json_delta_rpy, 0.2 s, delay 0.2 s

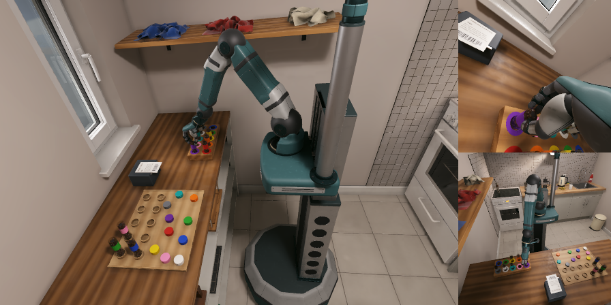R 525 -207 103, 0 0 -100, 90 -43 0, 26, tips 15 26 124, 22 66 125, 3 67 125. Base. Camera 118 817 870, 16 -76 -62, -99 -13 -10

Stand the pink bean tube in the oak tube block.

{"arm": {"grip": 0.36, "middle": {"middle_x": 1.0, "middle_y": -0.9, "middle_z": -0.1}}}
